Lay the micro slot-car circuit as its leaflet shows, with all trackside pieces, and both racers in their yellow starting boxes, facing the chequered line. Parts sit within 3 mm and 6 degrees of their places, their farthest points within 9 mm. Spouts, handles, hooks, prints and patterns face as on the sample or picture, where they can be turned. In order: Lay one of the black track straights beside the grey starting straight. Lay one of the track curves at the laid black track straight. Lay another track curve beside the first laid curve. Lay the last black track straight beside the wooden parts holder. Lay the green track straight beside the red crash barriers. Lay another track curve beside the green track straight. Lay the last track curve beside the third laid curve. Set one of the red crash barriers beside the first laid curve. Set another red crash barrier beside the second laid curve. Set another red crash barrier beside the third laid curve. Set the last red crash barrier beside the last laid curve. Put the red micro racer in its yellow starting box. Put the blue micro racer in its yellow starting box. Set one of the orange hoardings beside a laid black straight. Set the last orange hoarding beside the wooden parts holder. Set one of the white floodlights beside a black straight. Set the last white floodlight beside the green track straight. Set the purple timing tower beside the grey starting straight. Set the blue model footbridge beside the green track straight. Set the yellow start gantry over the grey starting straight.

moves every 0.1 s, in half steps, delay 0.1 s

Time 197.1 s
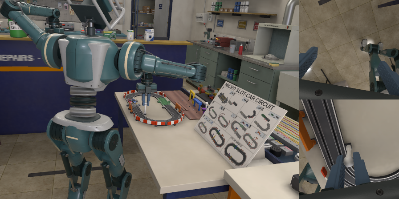C519 R503632607501600500596499527017e564570565 L351569674500600501595500468110e321510605

hold
hold
R501496502
R502476509e505482504
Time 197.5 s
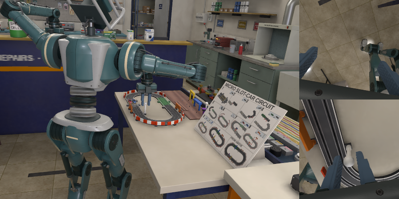C519 R503632607501600500596499527027e564570565 L351569674500600501595500468110e321510605

R505448516
R505418516
R505398514500500500504
R513392500
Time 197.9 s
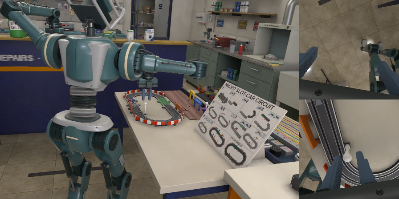C519 R504619610501600500596499527027e565563567 L351569674500600501595500468110e321510605

R528400491
R559430495
R589464505
R609488515
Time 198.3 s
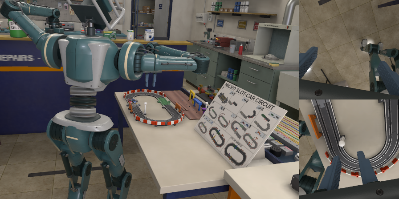C519 R512601610500600501596499527031e566558556 L351569674500600501595500468110e321510605

R616496520
R617500522
R614502522
R614502522
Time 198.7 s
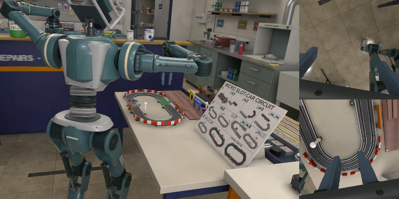C519 R536600614500600500596500527031e565558545 L351569674500600501595500468110e321510605

R615502523
R614500524
R614500524
R614502524e504496522
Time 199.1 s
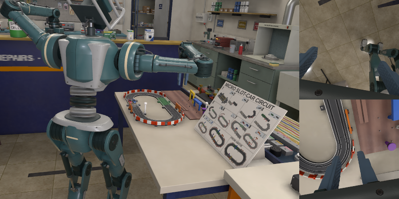C519 R560600618499600500596500527031e565559545 L351569674500600501595500468110e321510605

R616502525e503494530
R615506526e505498539
R611516524499500498500e504504545
R594542522e501508544
